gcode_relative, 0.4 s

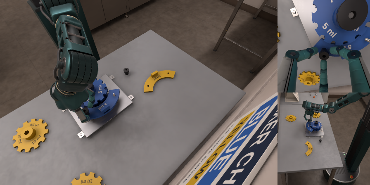R 506 -208 98, 0 0 -100, 71 70 0, 35, tips 0 -25 152, 23 13 152, -22 13 152. Base. Camera 811 -195 575, -42 32 -85, 65 76 -3

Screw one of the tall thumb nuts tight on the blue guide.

G91 G1 X0.1 Y-0.3 Z-0.1 A0.2 B-0.4 C24.1 S38.6
M100 (index) -0.6 0.0 0.9
